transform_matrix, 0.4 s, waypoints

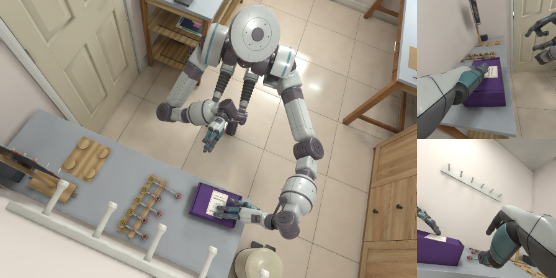R 699 -43 127, 87 -9 -48, 43 -29 85, 30, tips 21 23 153, 22 93 154, 9 54 93. L 910 201 58, -29 -16 -94, -34 94 -5, 37, tips 72 -128 91, 37 -177 120, 8 -192 122. Base. Camera 1173 -43 1285, -41 -1 -91, -29 95 12
right matrix: 0.214 0.434 0.875 0.699 0.952 -0.294 -0.087 -0.043 0.220 0.851 -0.476 0.127; gripper: 0.030; thumb: 0.021 0.023 0.153; index: 0.022 0.093 0.154; middle: 0.009 0.054 0.093
left matrix: -0.894 -0.340 -0.291 0.910 -0.305 0.939 -0.160 0.201 0.328 -0.054 -0.943 0.058; gripper: 0.037; thumb: 0.072 -0.128 0.091; index: 0.037 -0.177 0.120; middle: 0.008 -0.192 0.122
base: 0.000 0.000 0.000

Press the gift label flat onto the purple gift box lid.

right matrix: 0.216 0.434 0.874 0.699 0.951 -0.296 -0.089 -0.044 0.220 0.851 -0.477 0.127; gripper: 0.031
left matrix: -0.888 -0.342 -0.306 0.895 -0.312 0.939 -0.143 0.217 0.337 -0.031 -0.941 0.108; gripper: 0.035; thumb: 0.074 -0.127 0.092; index: 0.037 -0.176 0.120; middle: 0.005 -0.188 0.128
